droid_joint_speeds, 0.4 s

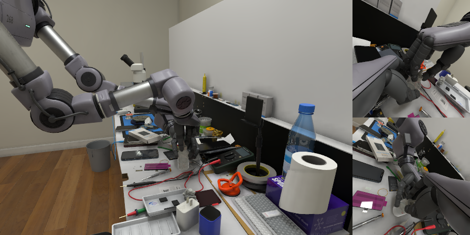R joints 18 -11 88 19 -85 -53, 532 -106 86, 0 0 -100, 55 84 0, 13, tips 14 31 124, 21 58 125, 5 60 125, -11 40 60, -27 38 55. L joints 32 -14 42 59 -60 -24, 535 -106 49, -36 -79 -50, -91 42 -1, 31, tips 17 -24 124, 23 -70 125, 5 -70 124, -12 -43 56, -28 -40 51. Torso joints 493. Base. Camera 319 -733 378, 28 92 -28, 96 -29 -1

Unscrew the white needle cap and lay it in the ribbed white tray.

[0.00, 0.00, 0.00, 0.00, 0.00, 0.00, 1.00, -0.011, -0.076, 0.041, 0.004, 0.042, 0.019, 0.000, 0.038, 0.021, 0.000, 0.000, 0.000, 0.000, 0.001, 0.000, 0.00, 0.00, 0.00, 0.00, 0.00, 0.00, 0.82, 0.000, 0.000, 0.000, 0.000, 0.000, 0.000, 0.000, 0.000, 0.000, 0.000, 0.000, 0.000, 0.000, 0.000, 0.000, 0.000, 0.000, 0.000, 0.000]
